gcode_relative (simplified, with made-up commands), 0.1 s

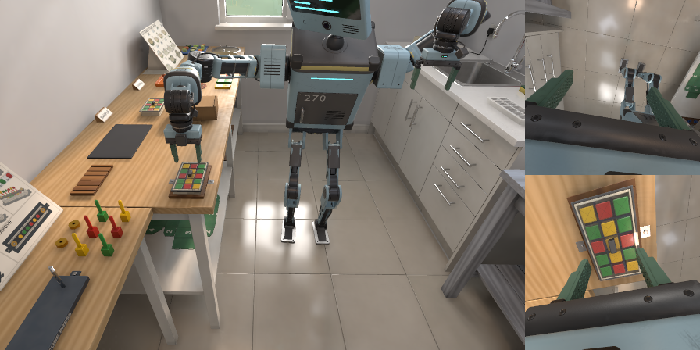R 566 -517 103, -1 -1 -100, -5 100 -1, 68. L 332 320 299, 0 0 -100, 0 -100 0, 110. Base. Camera 1397 -212 675, -80 -5 -60, -6 100 1

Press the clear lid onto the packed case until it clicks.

T1 G91 G1 X0.0 Y0.1 Z13.7 A0.0 B0.0 C0.0 S70.7
